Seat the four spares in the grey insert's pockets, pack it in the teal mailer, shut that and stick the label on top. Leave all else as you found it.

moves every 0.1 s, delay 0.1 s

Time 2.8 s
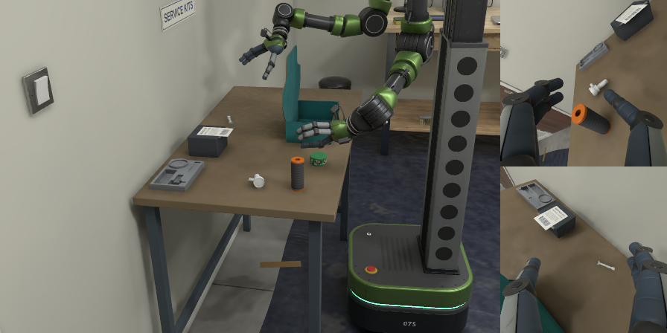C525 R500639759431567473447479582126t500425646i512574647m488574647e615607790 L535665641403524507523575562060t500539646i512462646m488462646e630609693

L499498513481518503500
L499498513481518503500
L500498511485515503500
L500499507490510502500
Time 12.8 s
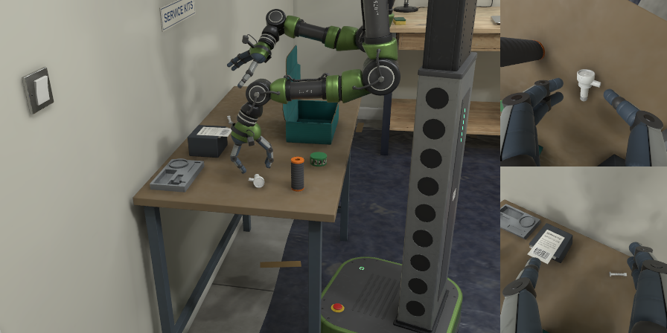C525 R483639738426567498478479595126t500425646i512574647m488574647e602607727 L498685635521598503403521490060t500539646i512462646m488462646e586609619

L503530500
L506524500
L510515501500499500500
L513505501500497500500
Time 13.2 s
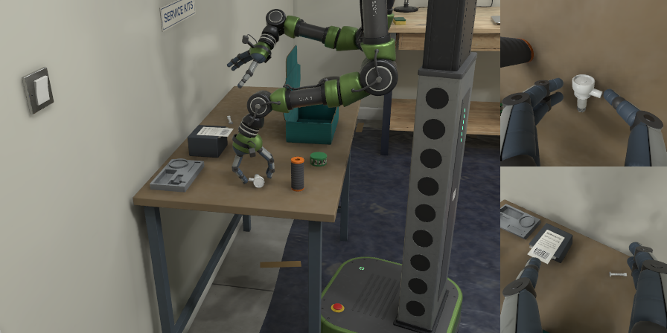C525 R483639738426567498478479595126t500425646i512574647m488574647e602607727 L498692635521598503403521490060t500539646i512462646m488462646e585609619

L515495502500494501500
L518488503500491502500
L522485505499488504500
L526485507499487505500
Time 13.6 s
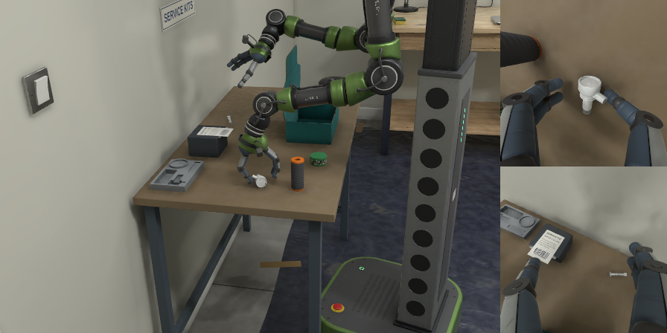C525 R483639738426567498478479595126t500425646i512574647m488574647e602607727 L503691636520598504403520483060t500539646i512462646m488462646e589609618

L528486509498486506500
L528490510498487506500
L528493512498487506500
L528497514498487506500
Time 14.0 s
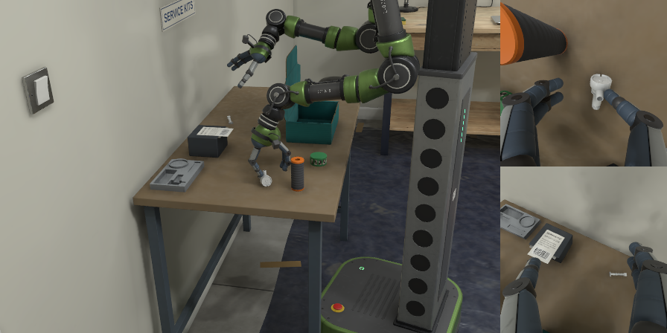C525 R483639738426567498478479595126t500425646i512574647m488574647e602607727 L511687639513599504406513469060t500539646i512462646m488462646e597606612

L528500515498487506500
L527503517497487506500
L526503517497488507500
L522498515497490506500
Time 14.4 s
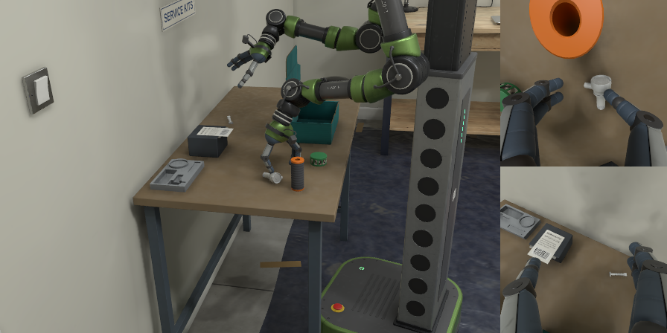C525 R483639738426567498478479595126t500425646i512574647m488574647e602607727 L519688644506600502410506456060t500539646i512462646m488462646e599604603

L515492511498493505500t500496500i500504500m500504500
L499489507498491504500t500488500i500512500m500512500
L483489504499488503500t500494499i500505500m500505500
L469491503499484502500t500498500
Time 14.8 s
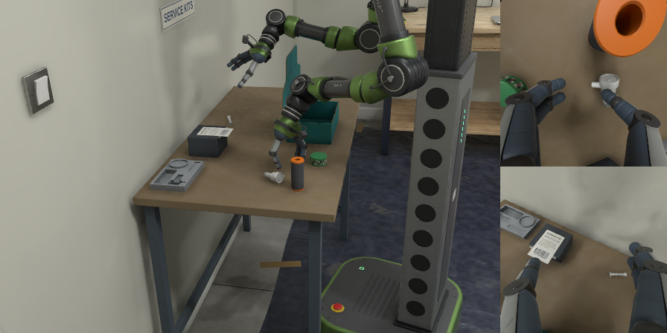C525 R483639738426567498478479595126t500425646i512574647m488574647e602607727 L523686647500600500415500448048t500533646i512468647m488468647e595604597

L464492502498482502500t500498500i500501500m500501500
L466494501498483501500t500490498i500508498m500508498
L472495500498487501500t500497500i500503500m500503500
L483497500499491501500t500497500i500502500m500502500
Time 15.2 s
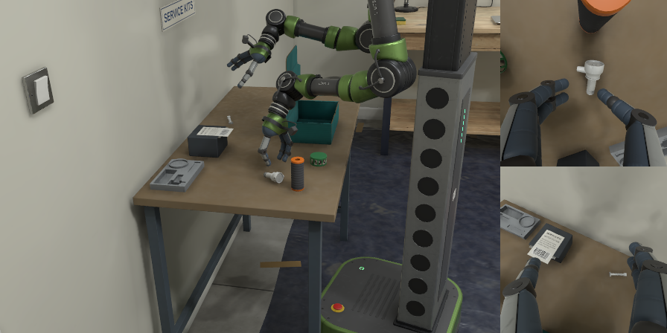C525 R483639738426567498478479595126t500425646i512574647m488574647e602607727 L512683648498600498426497433038t500527645i512472646m488472646e590607605

L491497500t500491498i500507499m500507499
Lt500498500i500502500m500502500
Lt500493498i500506499m500506499
Lt500506502i500498501m500498501
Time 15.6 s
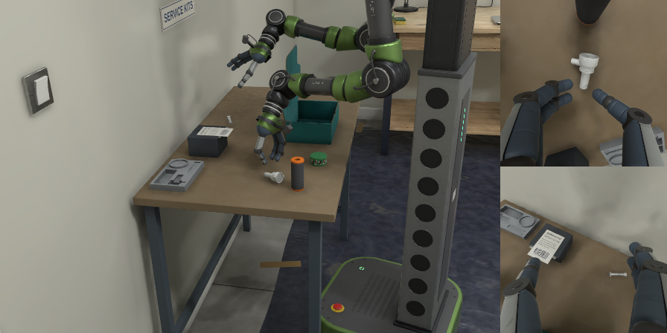C525 R483639738426567498478479595126t500425646i512574647m488574647e602607727 L509683648498600497430497429029t500522644i512476646m488476646e588608609

hold
hold
hold
L501511499500503500500t500498500i500501500m500501500
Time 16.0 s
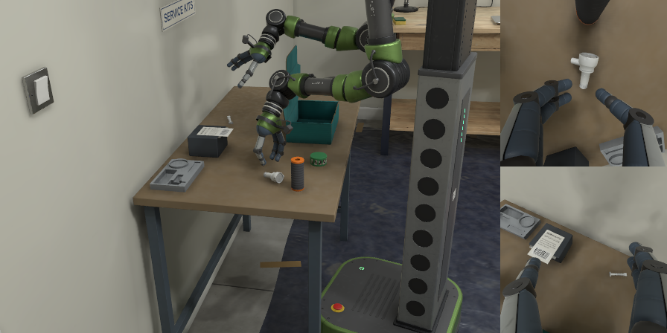C525 R483639738426567498478479595126t500425646i512574647m488574647e602607727 L509683648498600497430496429035t500527646i512475646m488475646e587608609

L500522498500505500500t500493498i500505499m500505499
L500529497500506500500t500498499i500501500m500501500
L500528498t500494498i500504499m500504499
L500525498500503501500t500499501i500502501m500502501
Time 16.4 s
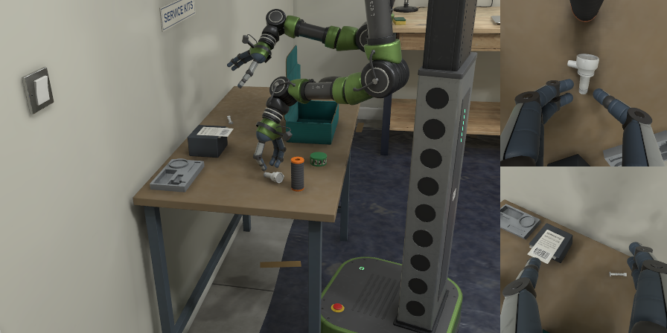C525 R483639738426567498478479595126t500425646i512574647m488574647e602607727 L508690647498600497426496433029t500523644i512477646m488477646e587608610

L500520499t500497501i500504501m500504501
L501514499t500498502i500504501m500504501
Lt500496501i500505500m500505500
Lt500495500i500506500m500506500
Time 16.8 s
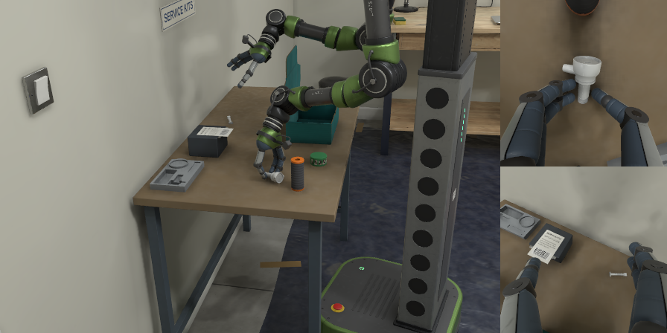C525 R483639738426567498478479595126t500425646i512574647m488574647e602607727 L508695647497600497425496434022t500520646i512481647m488481647e586609610

Lt500494500i500506500m500506500
Lt500494500i500506500m500506500
Lt500499500i500501500m500503500
Lt500494497i500505498m500505498
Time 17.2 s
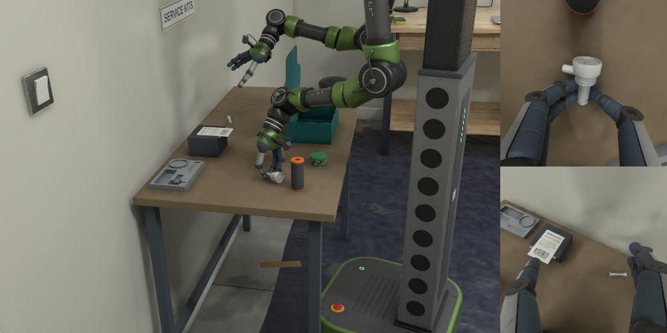C525 R483639738426567498478479595126t500425646i512574647m488574647e602607727 L508696647497600497425496434013t500516647i512485648m488486648e586609610

Lt500489495i500509496m500509496
L500497500t500485493i500512495m500511495
L500486500m500511495
L500475500501498500500i500512495m500512495
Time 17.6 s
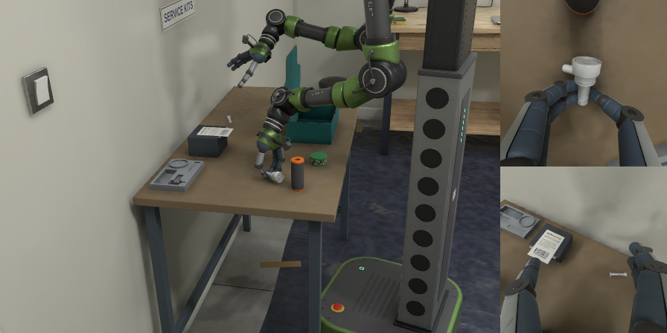C525 R483639738426567498478479595126t500425646i512574647m488574647e602607727 L508695647497600497425496434011t500514645i512486647m488486647e586609610

L498472499503493500500t500487495
L495477498506487500500
L492485498508481500500
L489491498510478501500
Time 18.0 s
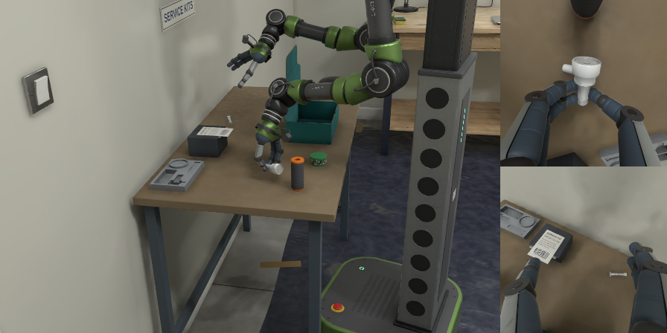C525 R483639738426567498478479595126t500425646i512574647m488574647e602607727 L507687647497600502433499426011t500514645i512486647m488486647e588608610

L488495498510476501500
L488497498510476502500
L488497498510475502500
L489498499510475502500
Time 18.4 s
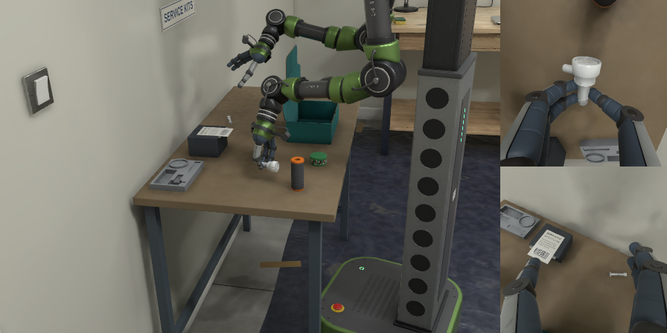C525 R483639738426567498478479595126t500425646i512574647m488574647e602607727 L503686647494599511451506413011t500514645i512486647m488486647e587609612

L489498498509475503500
L489498499509475503500
L489498498509475504500
L489498498509475504500
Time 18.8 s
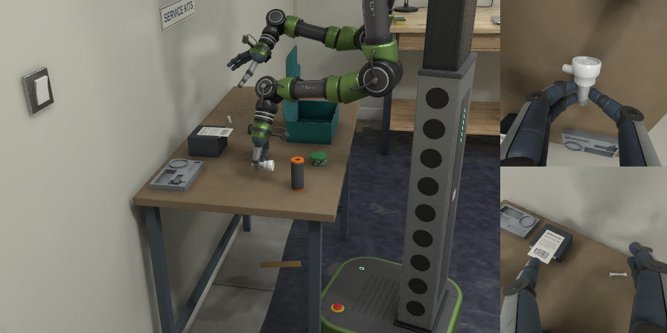C525 R483639738426567498478479595126t500425646i512574647m488574647e602607727 L499686647486597519479516404011t500514645i512486647m488486647e585609615

L489498499509475504500
L489498499508475504500
L489498499508475504500
L489498499508475504500
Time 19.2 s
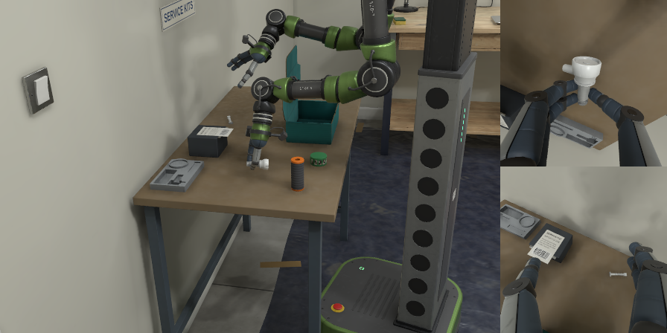C525 R483639738426567498478479595126t500425646i512574647m488574647e602607727 L495685646477595523502524403011t500514645i512486647m488486647e585609616

L489498499508475504500
L490498499508475504500
L490498499507475504500
L490498499507475504500
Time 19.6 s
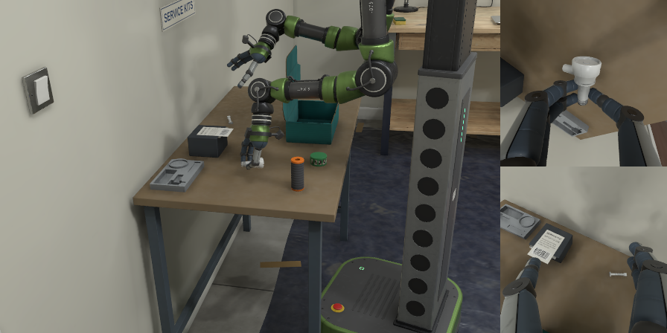C525 R483639738426567498478479595126t500425646i512574647m488574647e602607727 L491685646466591523529533410011t500514645i512486647m488486647e583610617

L489498499507474504500
L489498500507474504500
L489498500507474504500
L489498500506475504500
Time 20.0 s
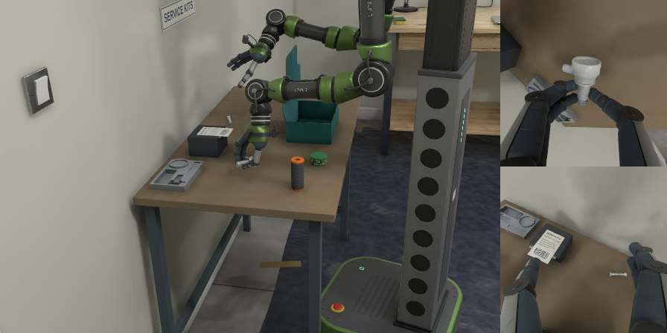C525 R483639738426567498478479595126t500425646i512574647m488574647e602607727 L488684646457588519548540422011t500514645i512486647m488486647e582610618

L490498500506475504500
L489498500506474504500
L489498500506474504500
L489498500506474503500
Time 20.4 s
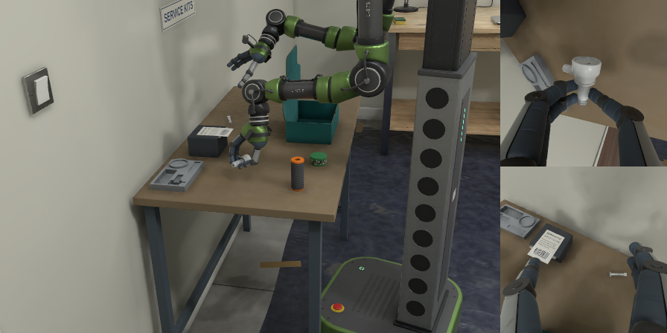C525 R483639738426567498478479595126t500425646i512574647m488574647e602607727 L483684646448585511567548444011t500514645i512486647m488486647e579610619

L489498500506474503500
L489498500506474503500
L489498500506474503500
L489498500506474503500
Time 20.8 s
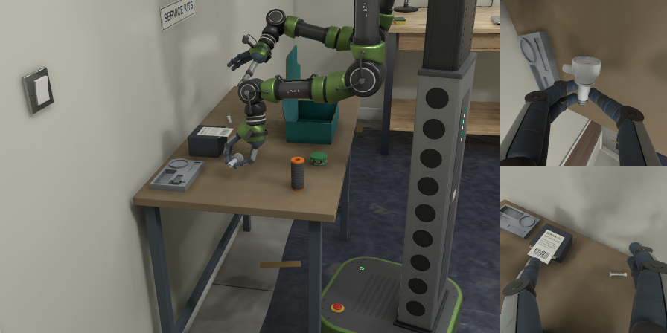C525 R483639738426567498478479595126t500425646i512574647m488574647e602607727 L479683646443583500578554468011t500514645i512486647m488486647e576610620

L489498500506474502500
L488498501506474502500
L488498501506474502500
L488498500505474502500
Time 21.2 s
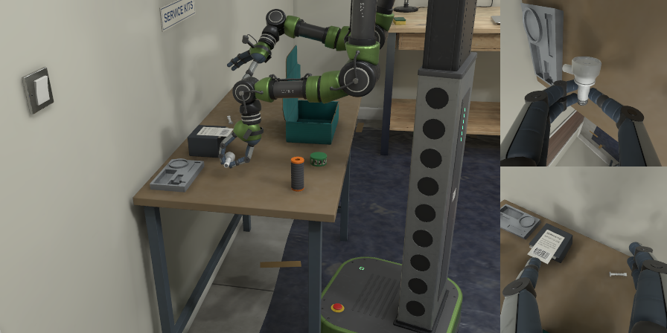C525 R483639738426567498478479595126t500425646i512574647m488574647e602607727 L475683646443581489582557494011t500514645i512486647m488486647e572610622

L488498500505474501500
L489497501505475501500t500488496i500513495
L492498501504482501500
hold
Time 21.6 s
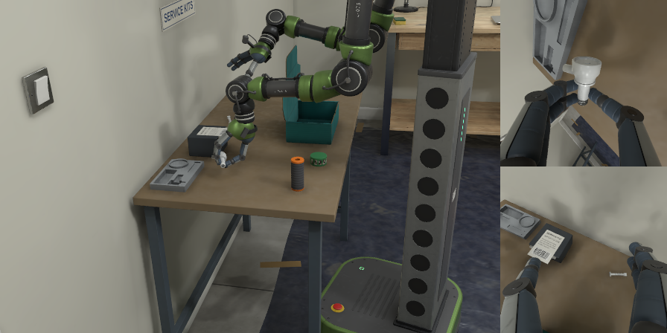C525 R483639738426567498478479595126t500425646i512574647m488574647e602607727 L472683646446582479580558518011t500514645i512486647m488486647e567610624

hold
hold
hold
hold
L497499500502492500500
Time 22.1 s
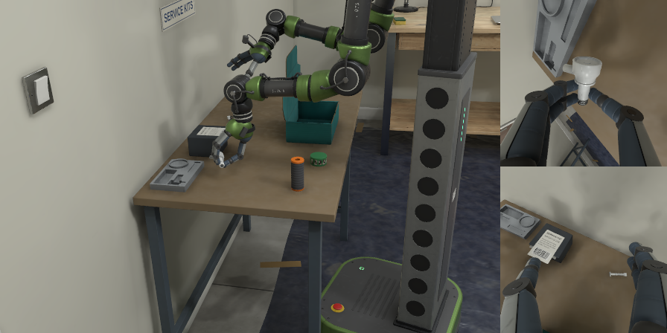C525 R483639738426567498478479595126t500425646i512574647m488574647e602607727 L471683646447582478579558522011t500514645i512486647m488486647e566610624

L493498500503484500500
L489498500504477500500
L488498500505475500500
L488497500505474500500
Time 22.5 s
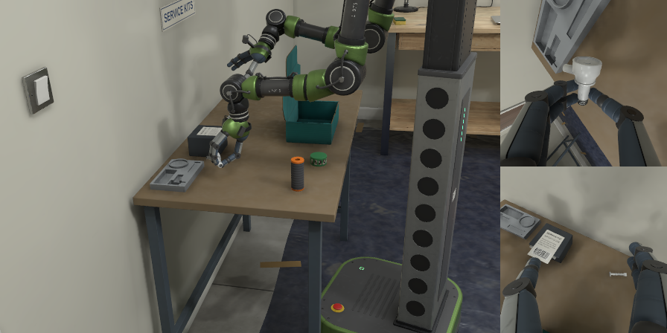C525 R483639738426567498478479595126t500425646i512574647m488574647e602607727 L468682646452582471573557539011t500514645i512486647m488486647e562610626

L488497500505474500500
L488497500505474499500
L488498500505474499500
L487497500506474499500
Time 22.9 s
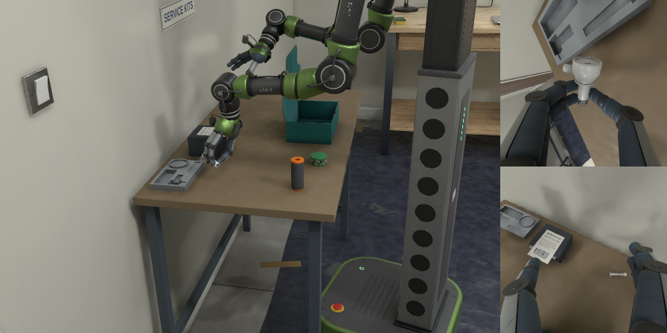C525 R483639738426567498478479595126t500425646i512574647m488574647e602607727 L465682646460584463561554558011t500514645i512486647m488486647e558609627

L487497500506474499500
L487497500506474499500
L487497500505474498500
L488497500505474498500
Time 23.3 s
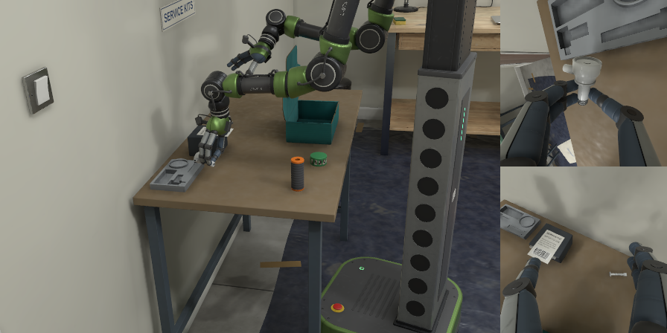C525 R483639738426567498478479595126t500425646i512574647m488574647e602607727 L461681645474587459540549578011t500514645i512486647m488486647e549607629

L487497500506474498500
L488497500506474498500
L487497500506474498500
L487497500506474497500
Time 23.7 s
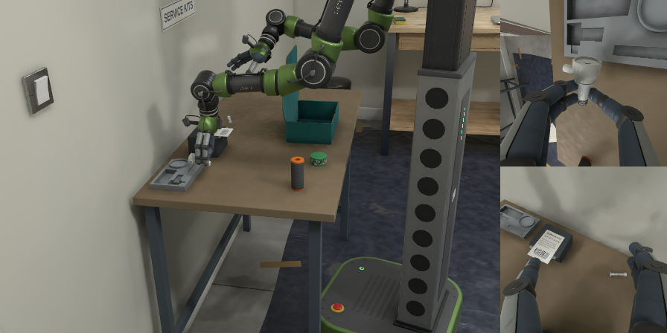C525 R483639738426567498478479595126t500425646i512574647m488574647e602607727 L457681645488590459518543589011t500514645i512486647m488486647e542605630

L487497500506474497500
L487497499506474497500
L488497499506474497500
L488497499506474498500
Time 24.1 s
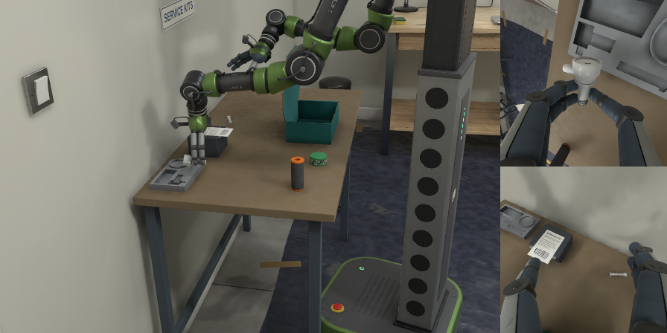C525 R483639738426567498478479595126t500425646i512574647m488574647e602607727 L453680646501593462496538593011t500514645i512486647m488486647e536603631

L488497499506474498500
L488497499506474498500
L488497499506474497500
L488497499507474497500
